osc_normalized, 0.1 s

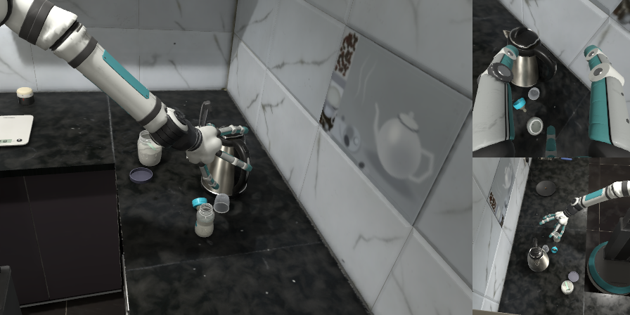R 92 -683 255, 42 -68 -60, -88 -15 -44, 158, tips 0 -90 147, 86 -28 147, 53 73 147, -53 73 147, -86 -28 146. Camera -779 -377 854, 78 -31 -55, -29 -95 12

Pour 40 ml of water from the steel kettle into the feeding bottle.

done
